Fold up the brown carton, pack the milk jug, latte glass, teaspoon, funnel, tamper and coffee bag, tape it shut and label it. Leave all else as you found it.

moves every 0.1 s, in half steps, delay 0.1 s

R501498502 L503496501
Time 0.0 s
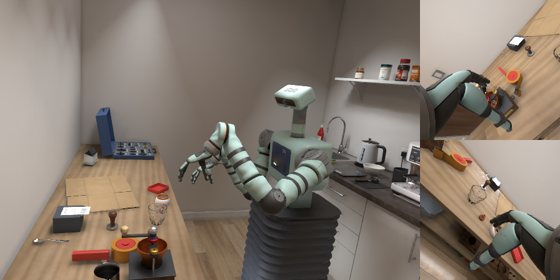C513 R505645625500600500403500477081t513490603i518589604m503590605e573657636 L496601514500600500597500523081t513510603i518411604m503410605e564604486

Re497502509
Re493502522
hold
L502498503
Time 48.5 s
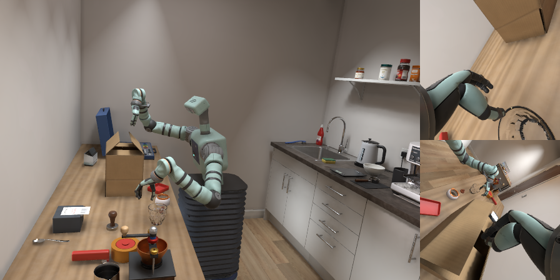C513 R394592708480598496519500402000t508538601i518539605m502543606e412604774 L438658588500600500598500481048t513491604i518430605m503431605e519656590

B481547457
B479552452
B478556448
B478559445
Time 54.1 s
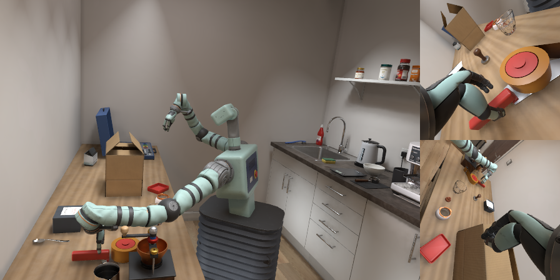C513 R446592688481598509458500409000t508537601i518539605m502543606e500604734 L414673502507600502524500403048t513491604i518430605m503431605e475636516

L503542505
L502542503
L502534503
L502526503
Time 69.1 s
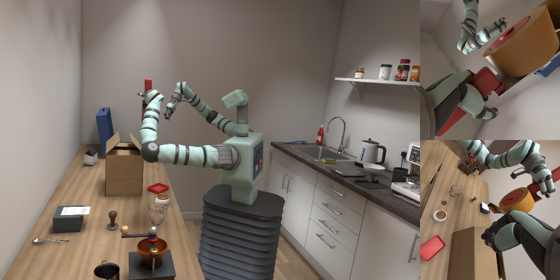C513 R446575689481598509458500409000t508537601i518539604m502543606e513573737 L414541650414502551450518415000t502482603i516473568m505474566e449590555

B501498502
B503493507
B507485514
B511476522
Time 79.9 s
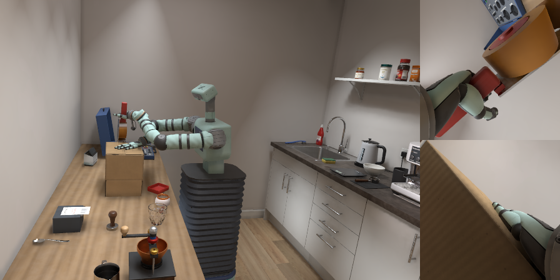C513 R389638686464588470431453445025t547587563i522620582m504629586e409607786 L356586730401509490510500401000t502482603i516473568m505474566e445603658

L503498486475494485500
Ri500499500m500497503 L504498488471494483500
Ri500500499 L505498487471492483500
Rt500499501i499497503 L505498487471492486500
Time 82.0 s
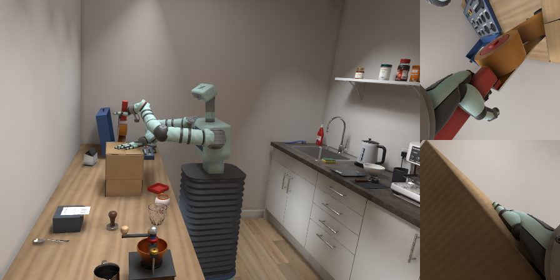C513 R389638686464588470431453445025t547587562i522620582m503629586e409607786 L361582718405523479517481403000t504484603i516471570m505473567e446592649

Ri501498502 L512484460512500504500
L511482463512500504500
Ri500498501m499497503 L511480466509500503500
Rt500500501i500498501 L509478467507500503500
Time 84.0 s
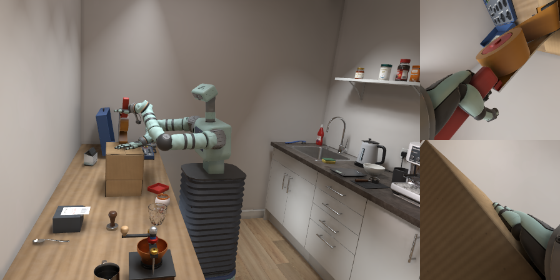C513 R389638686464589470430454445025t546587562i523621581m504629585e409606786 L368574697404522483518502402000t502483603i516471569m504473566e453598631

Rm500496504 L512502460498500501500
L511502456
L513502455
L513502452
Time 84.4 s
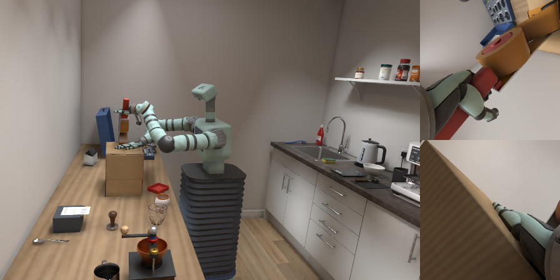C513 R389638686464589470430453445025t546587562i522621581m504629585e409606786 L370574690404521483518503402000t502483603i516471569m504473566e456599626

Ri500499501 L512502458
Rm500496505 L506502474
hold
Rt502498501i500498502
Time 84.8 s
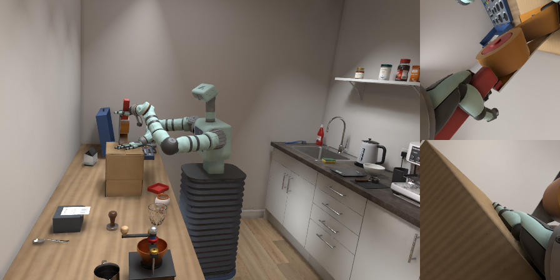C513 R389638686464588470430453445025t546587562i522621581m504629585e409607786 L373574682404521483518503402000t502484603i516471569m504473566e460599620

hold
R504506502t501499501m499496504
R525486507503502498500m499497504e498484497
R549466515505506497500t502499501
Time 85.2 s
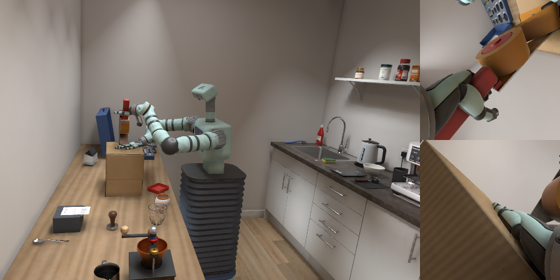C513 R390637687465589471430454445025t546587563i523620581m504629586e409606786 L373574682404522483518503402000t502484603i516471569m504473566e460599620

R573468525504508499500t501500500i499500500m500498502
R587486532503510498500t499501499i500501499m500501499
R585498532503510498500m501500500e500512483
R569508526503506498500m500504495e502512482
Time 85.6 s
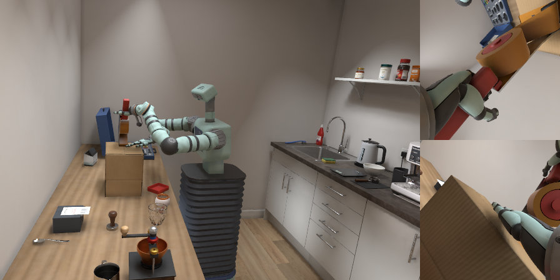C513 R408633694464590475425456450024t547587563i522620582m503626589e409606784 L372574682404521483518502402000t502484603i516471569m504473566e460599620

R539524514503504498500
R513532505m500502497
R501518502
hold
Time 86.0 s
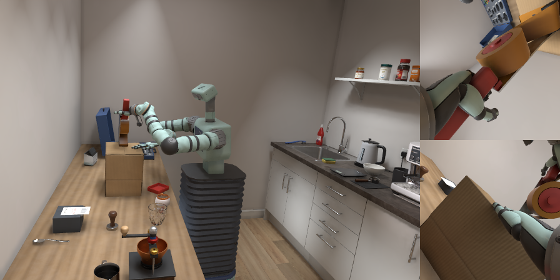C513 R413638696464590476424457451027t546587562i523623579m504631583e410610783 L373574682404521483518502402000t502484603i516471569m504473566e460599620

R500504500
Ri500497504m500497504
L502502499
Ri500496505m500496505 L503504493502500503500
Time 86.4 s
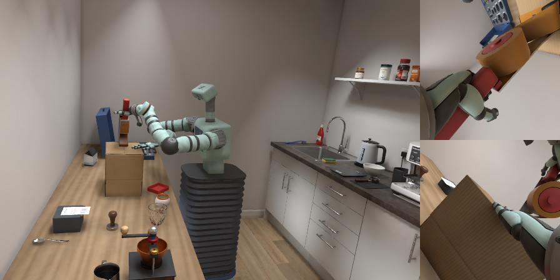C513 R413638696464590476425456451027t546587562i523623579m504632582e410610783 L373574681404522483518502402000t502484603i516471569m504473566e460599619

Ri500495505 L503504486505500504500
Rm500495505 L503502483504500502500
Ri500495505m500495506 L505502482502500503500
Ri500496505m500494507 L507502478503502505500
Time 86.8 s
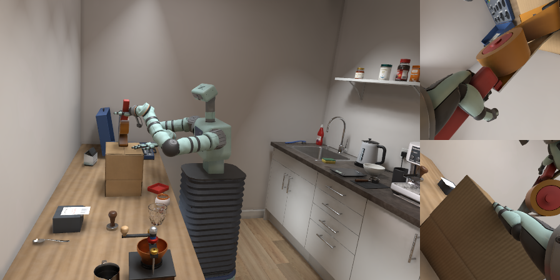C513 R413638696463590476425456451027t546587562i523622579m504631583e410610783 L373574678403520484518507402000t502484603i516471569m504473566e463601617

L509502474
L511500466501500502500
Ri499495506m499493507 L514500457
Ri499494507 L515502451
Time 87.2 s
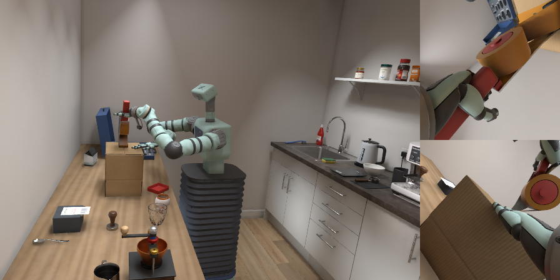C513 R413638696463590476425456451026t546587562i523622579m504630584e410610783 L376575671403519484518509402000t502484603i516471569m504473566e468602612

Rm499493508 L517500447
Ri499494507 L517500447
Rm500493508 L517500450
Ri500494506 L517500450
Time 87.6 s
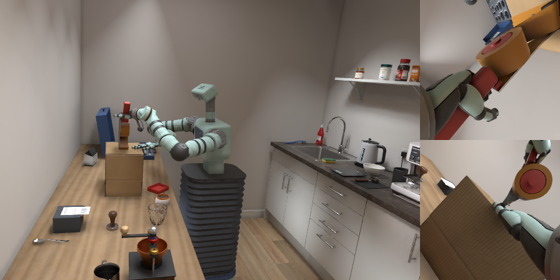C513 R413638695463590476425456451026t546587562i522621580m503630584e410610783 L380575659403519485518510402000t502484603i516471569m504473566e476602605

Ri500495505 L516500455
Ri500495506 L509500474
R501506502i500494507
hold
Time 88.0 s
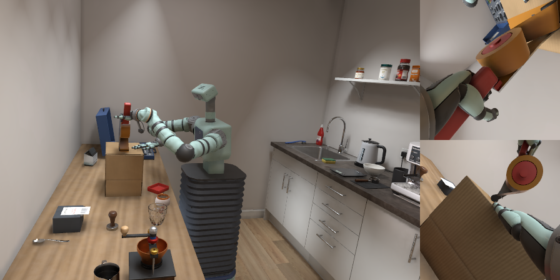C513 R413638695463590476425456451026t546587562i522622581m503630585e410610783 L382575652403520485518510402000t502484603i516471569m504473566e481601602

Ri500492508
Rm501492508 L497500507494500499500
Ri500493507 L493498522482504495500
Ri500494506 L488496540470506492500
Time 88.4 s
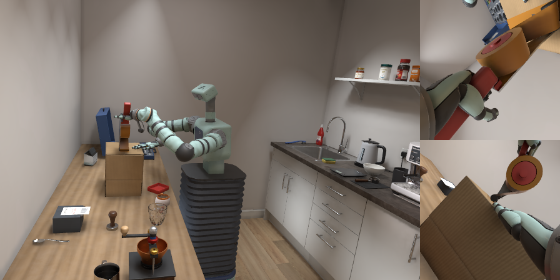C513 R413637695463589476425455451025t546587562i522621581m503629585e410610783 L381575654403521485517505401000t502484603i516471569m504473566e479599603

Ri500494506 L483496553466504489500
Rm501492507 L481498561464504490500
L479502568463504492500
Rm500492508 L478506571469504494500
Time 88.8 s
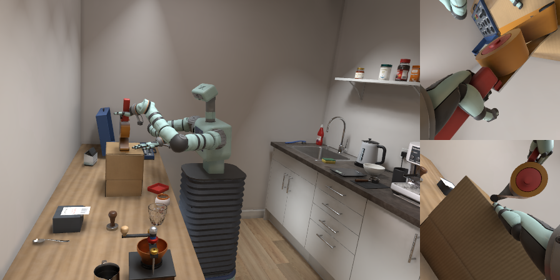C513 R413637696463589475425455451025t546587562i523621581m504629585e410610783 L377574667405525482513480403000t502484603i516471569m504473566e469589610

Rm500493507 L481508564487508502500
L484506555505510511500
Ri499493506m499492508 L487504545520510515500
L490504538529510517500
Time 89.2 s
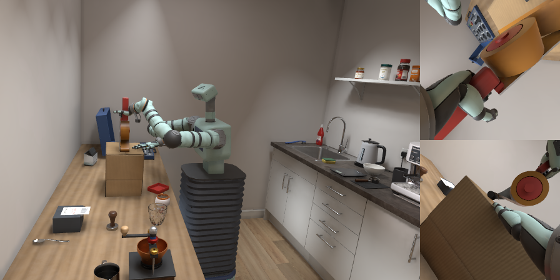C513 R413638696463589475425455451025t546587562i523620581m504629585e410610783 L373575679403520488508480402000t500483602i516472568m504473567e463591617

L492504534533506516500
Ri499493507m500492508 L494506533535504515500
L494508531536502514500
Rm500492509 L495510528538500513500t503497500
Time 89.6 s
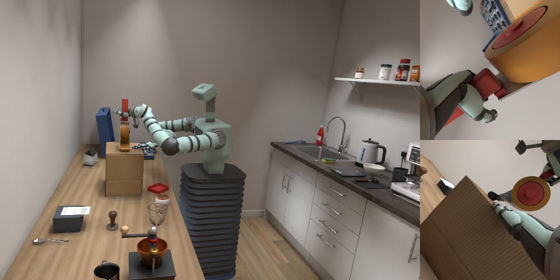C513 R413637695463589475425455451024t546587562i522620581m504629585e410610783 L371575686401512494506502400001t498486602i516473568m504472567e461602620

Ri500493507 L493516525541500513500
Rm500492509 L489522522542500515500
Ri500493507m500492508 L489518512532500515500t504495501
Rm500493508 Lt501499500
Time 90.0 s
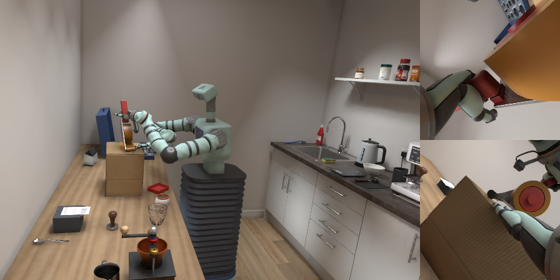C513 R413638696463589475425455451025t546587562i523620581m504629586e410610783 L370578690400507496505522403000t500483602i516473568m504472568e459614625

Rm499493507 L504498502
Lt502500501
Ri499493508m499492508 L503498501
Ri499493507 L502494499508506509500
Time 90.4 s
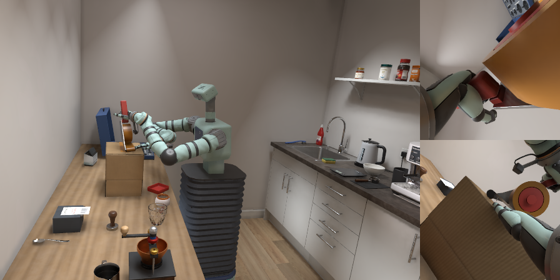C513 R413637696462589475425455451024t546587562i523619582m504628587e410610783 L370577690400506496505523403000t498485602i516473568m504472568e460615625

Ri499494506 L504492495511512512500
Ri499495505m499493506 L503492491509512513500
Rm499494506 L503494491507512514500
Ri499496505m499494505 L503496491507514514500
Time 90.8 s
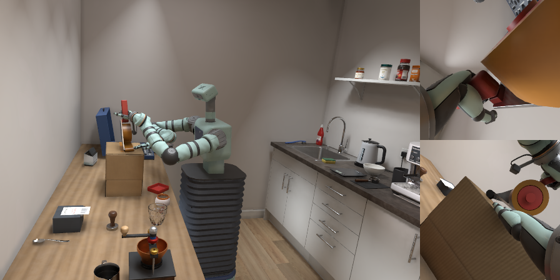C513 R413637696462589475425455451024t546587562i522619582m503628587e410610783 L371576688400500504496525403000t498485602i516473568m504472568e462612620

Rm500494505 L504496488509514513500
Ri499496504m500494505 L506496484510510510500
Rm500494504 L508496480
Rm500495503 L510500479503502505500
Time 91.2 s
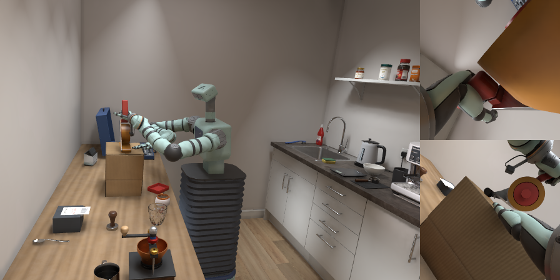C513 R413637696462589475425455451025t546587562i522620582m504629586e410610783 L372575685401494511488528405000t500485602i516473567m504472568e466604614

Ri499496504m500495503 L509500477505502504500
Rm500494504 L509500474
Rm500497502 L509500474
Ri500494506m500494506 L508502473
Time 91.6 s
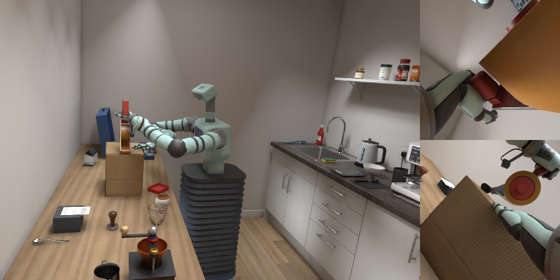C513 R413638696463590476425456451025t546587562i522622580m504629583e410610783 L375574679401494511488527405000t499486602i516473568m504472568e471596608

L507502475507502503500
Ri500494507m500494507 L505500487
Ri500494507m500494507
hold
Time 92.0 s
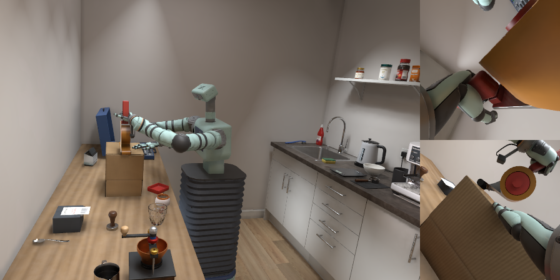C513 R413638695463590476425456451025t546587562i522621580m503629584e410610783 L376575675401494512487528405001t499486602i516473568m504472568e475590606

Rm500494508
Rm500496505 L501492494508500504500
Rm500495506 L510470464513500505500
Rm500493508 L519450436522500507500
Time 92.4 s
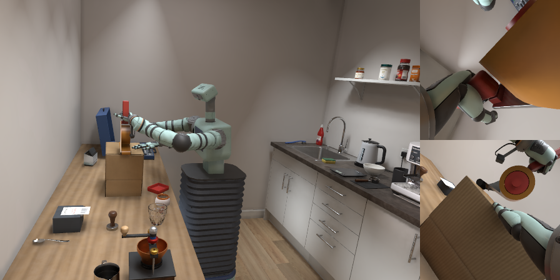C513 R413638695463590475425455451026t546587562i522621580m503630584e410610783 L377572672401492512486530406001t500486602i516473568m504472568e478587604

L525454423528500510500
Rm500492508 L525470420533500509500t499500500
L526482421534500511500t496502500
L526490424535498512500
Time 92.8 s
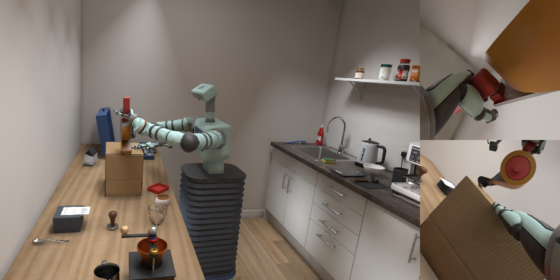C513 R413638695463589475425455451025t546587562i522621581m503629585e410610783 L382566656402484510484547413000t500485602i516473567m504473567e485587599

Ri500494506 L524494425537498511500t497502500e529530485
Rm501492508 L524496425537500511500t500501500e528524488
L522502426537500511500e525530490
Ri500493507m501492509 L522510429537498511500e515534494
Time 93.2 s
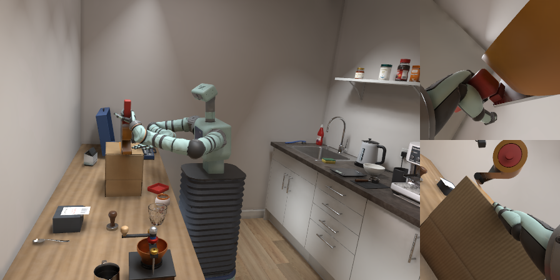C513 R413638695463589475425455451025t546587562i522621581m503629585e410610783 L388565637404472503478569431002t497488602i516473567m504473567e495595595

L520524433537498511500e514540495
L520532438537500511500e509542499
Rm501492508 L520536438537500511500
L520536438537498511500
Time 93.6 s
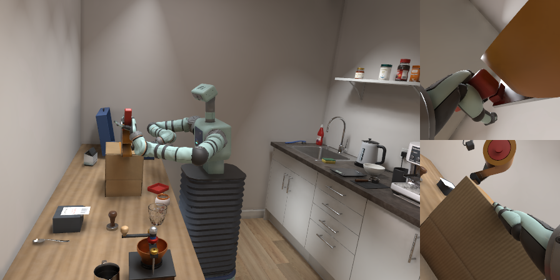C513 R413637695462589475425455451025t546587562i522620581m504629586e410610783 L394572621407464494471583452002t497488602i516473567m504473567e499603594

L518542442537498511500
L516548445538498513500
L515558451540498512500
L511562463536500510500
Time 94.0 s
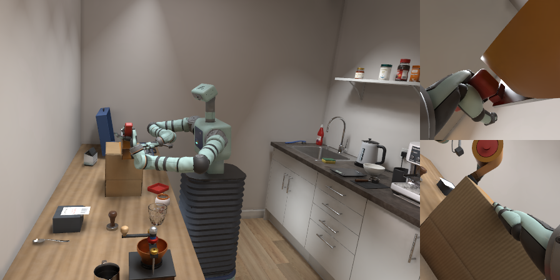C513 R413637695462589475425455451025t546587562i522620581m504629586e410610783 L398584608410459483464590475002t497488602i516473567m504473567e500614596

L503546491526500506500e485542517
Ri501493507 L494526516518498505500e480530516
L490510528
L490500531
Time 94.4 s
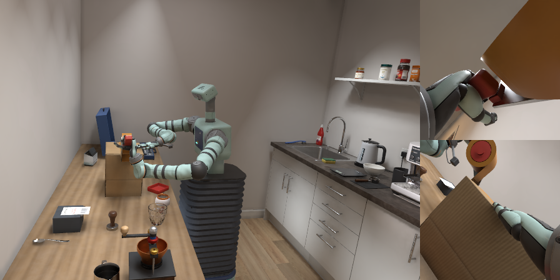C513 R413637695462589475425455452025t546587562i523620581m504629585e410611783 L398592608412458477460591486003t496488602i516473567m504473567e498621599

L491498533493500497500
Rm500492508 L492496537484500494500
L488482547477500491500
L484468557472500490500
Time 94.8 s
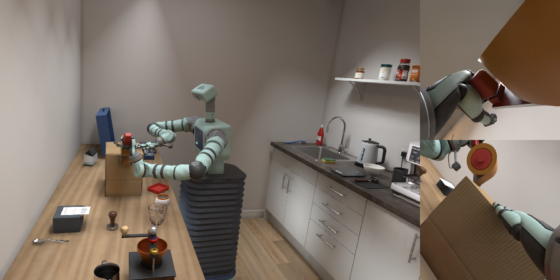C513 R413637695462589475425455452025t546587562i522620581m503629586e410611783 L395591616410459483464590474003t496489602i515474567m504473567e496620599

L482460558468500488500t500499500
Ri500494506 L485462552470500489500
L493476532485502493500
L498488511
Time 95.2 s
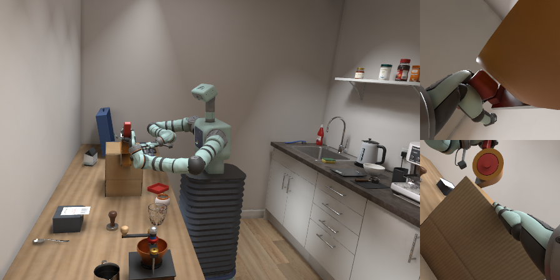C513 R413637695462589475425455452025t546587562i522620581m504629586e410611783 L392585626408463492470584456003t495489602i516474567m504472567e495613597

hold
hold
R499466503i501494507 L510470472498498497500
R496430505505500494500e491442497 L518446442493498493500e533440477
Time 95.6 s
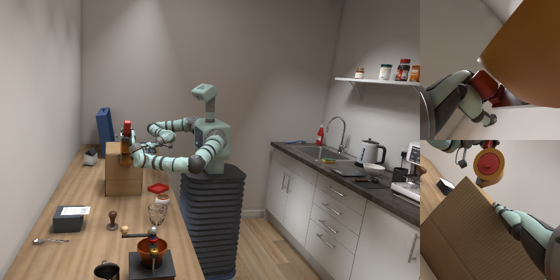C513 R413635695463590476425456451021t546587562i523617585m504625590e409609782 L392583623407463493471584454004t495489602i516473567m504473567e497611596

R487424506509504492500i501500500m500499500e491430497 L521436442510500493500e530446484
R480438509514510485500i499503496m500506494 L520434455531502496500
R467458515516514481500i499504496m500507493 L514452461535500491500
R456472521519516478500i499504496 L510474464528496484500
